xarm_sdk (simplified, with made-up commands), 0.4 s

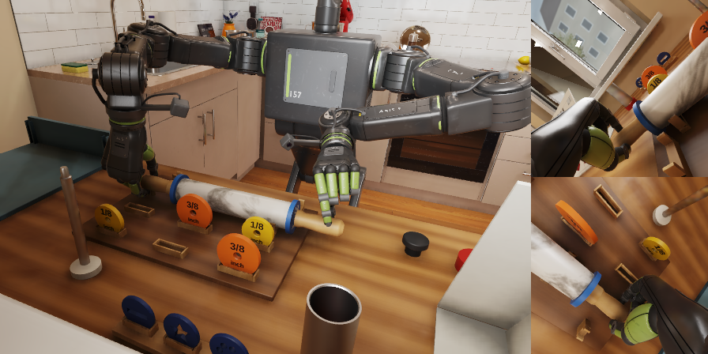R 532 -204 45, -66 -14 -74, 75 -1 -67, 9, tips 15 34 124, 15 72 125, 6 44 66, -10 40 59, -21 40 54. L 522 157 48, 54 27 -79, -82 -2 -57, 9, tips 15 -31 124, 15 -66 125, 7 -45 63, -10 -43 56, -22 -42 51. Camera 1047 240 378, -84 -32 -44, -38 93 4
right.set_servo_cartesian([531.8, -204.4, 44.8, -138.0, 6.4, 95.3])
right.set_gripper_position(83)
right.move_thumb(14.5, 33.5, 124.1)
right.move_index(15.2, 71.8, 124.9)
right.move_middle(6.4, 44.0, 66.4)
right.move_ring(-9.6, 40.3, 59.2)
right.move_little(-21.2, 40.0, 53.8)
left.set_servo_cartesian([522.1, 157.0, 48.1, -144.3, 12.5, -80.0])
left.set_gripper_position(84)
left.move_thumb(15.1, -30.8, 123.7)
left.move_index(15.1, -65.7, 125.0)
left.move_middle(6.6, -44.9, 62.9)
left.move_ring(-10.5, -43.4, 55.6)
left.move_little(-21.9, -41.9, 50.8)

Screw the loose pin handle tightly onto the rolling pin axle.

right.set_servo_cartesian([530.9, -203.2, 46.0, -138.5, 6.4, 95.2])
right.set_gripper_position(0)
right.move_thumb(14.6, 34.5, 124.1)
right.move_index(15.2, 71.4, 125.0)
right.move_middle(6.5, 43.9, 65.4)
right.move_ring(-9.7, 40.8, 58.1)
right.move_little(-20.8, 39.9, 53.1)
left.set_servo_cartesian([522.2, 157.5, 49.3, -144.8, 12.6, -80.1])
left.set_gripper_position(0)
left.move_thumb(17.9, -50.1, 117.3)
left.move_index(18.3, -46.2, 118.8)
left.move_middle(6.6, -45.0, 62.9)
left.move_ring(-10.7, -43.7, 55.4)
left.move_little(-21.5, -41.9, 50.8)
